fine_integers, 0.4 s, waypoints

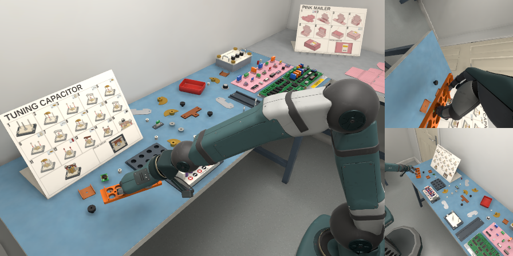R 618 160 137, 52 -34 -79, 54 84 0, 29, tips 15 17 124, 15 77 126, 6 45 63. Base. Camera 183 582 797, 40 -69 -60, -85 -52 3
61763,15986,13655,7078,23882,-2421,2877,1508,1714,12442,1526,7693,12565,606,4489,6290,0,0,0

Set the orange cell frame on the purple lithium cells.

61769,15969,13638,7075,23879,-2412,1373,1603,3457,12146,1696,6018,12275,608,4496,6286,0,0,-208
